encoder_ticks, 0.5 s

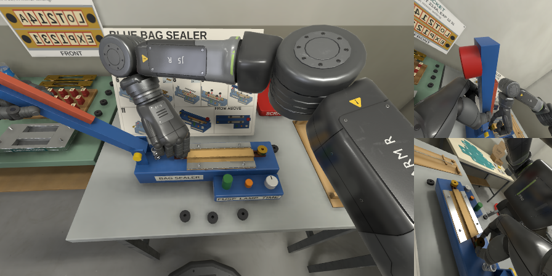R joints 114 -7 -102 64 -50 114 37, 425 46 90, 0 1 -100, -81 -58 0, 8, tips 15 31 124, 15 64 126, 6 44 68, -9 40 60, -21 39 54. L joints 99 97 -85 117 163 -36 12, 432 270 242, -3 -99 -17, -100 3 0, 16, tips 15 -25 124, 15 -66 126, 6 -45 62, -10 -43 55, -22 -41 51. Torso joints 171. Base. Head -4 40. Camera 167 -2 445, 63 -6 -77, -7 -100 2
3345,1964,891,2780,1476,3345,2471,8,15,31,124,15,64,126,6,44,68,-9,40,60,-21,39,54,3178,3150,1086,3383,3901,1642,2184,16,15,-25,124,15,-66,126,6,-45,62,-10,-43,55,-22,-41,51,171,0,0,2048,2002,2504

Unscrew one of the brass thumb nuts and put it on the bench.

3410,1960,892,3036,1143,3334,1863,0,16,41,122,17,51,122,6,44,63,-10,41,56,-21,40,53,3177,3147,1083,3381,3902,1643,2182,1,17,-40,121,17,-51,122,6,-45,62,-10,-43,55,-21,-41,51,172,0,0,2048,2002,2503
